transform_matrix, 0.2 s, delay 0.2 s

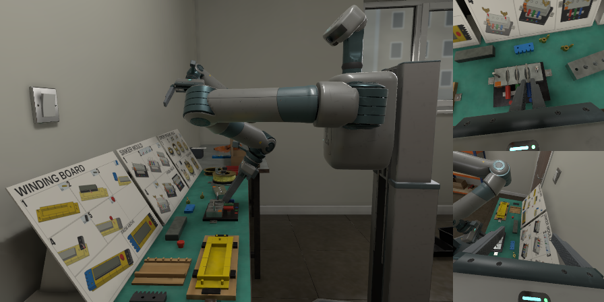R 701 -118 1193, 2 82 -57, 100 4 8, 128. L 493 -1 828, 55 8 -83, 14 -99 0, 13. Camera 269 1053 1181, 20 -97 -16, -98 -20 -3
right matrix: -0.086 0.996 0.016 0.701 0.573 0.037 0.819 -0.118 0.815 0.079 -0.574 1.193; gripper: 0.128
left matrix: 0.821 0.136 0.555 0.493 0.112 -0.991 0.078 -0.001 0.560 -0.002 -0.828 0.828; gripper: 0.013

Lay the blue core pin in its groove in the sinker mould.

right matrix: -0.087 0.996 0.016 0.701 0.574 0.037 0.818 -0.118 0.814 0.080 -0.575 1.193
left matrix: 0.821 0.137 0.555 0.495 0.112 -0.991 0.079 0.000 0.560 -0.003 -0.828 0.823; gripper: 0.008
